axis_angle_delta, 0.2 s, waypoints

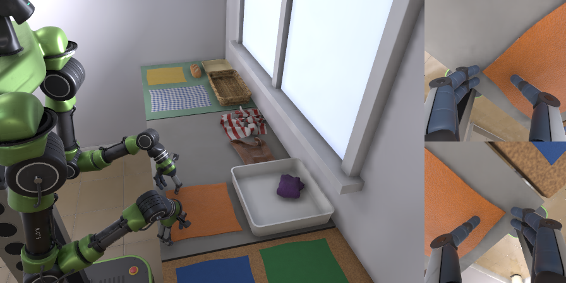R 370 -116 33, 4 4 -100, -73 -68 -5, 53, tips 0 -35 145, 12 35 146, -12 34 146. L 381 113 33, 4 -4 -100, 68 -73 5, 53, tips 0 35 145, 12 -35 147, -12 -35 146. Base. Camera 338 -842 975, 19 78 -60, 97 -24 -1

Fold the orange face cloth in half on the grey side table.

right position: 0.0 0.0 -1.6; rotation: 0.18 -0.98 0.08 0.1; gripper: 5.3; thumb: 0.0 0.0 0.0; index: 0.0 0.0 0.0; middle: 0.0 0.0 0.0
left position: 0.0 0.1 -1.6; rotation: -0.11 -0.94 0.33 0.1; gripper: 5.3; thumb: 0.0 0.0 0.0; index: 0.0 0.0 0.0; middle: 0.0 0.0 0.0
base: 0.0 0.0 0.0
